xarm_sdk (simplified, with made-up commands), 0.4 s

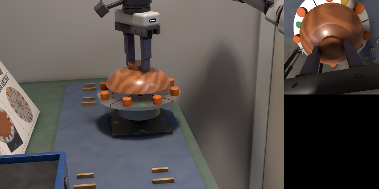R 660 -6 167, 0 0 -100, 66 -75 0, 46. Camera 589 959 446, 6 -94 -35, -100 -6 -3
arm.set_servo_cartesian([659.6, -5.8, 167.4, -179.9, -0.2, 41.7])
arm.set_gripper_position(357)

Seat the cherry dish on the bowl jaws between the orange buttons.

arm.set_servo_cartesian([659.4, -6.3, 156.7, -179.9, -0.2, 41.7])
arm.set_gripper_position(266)
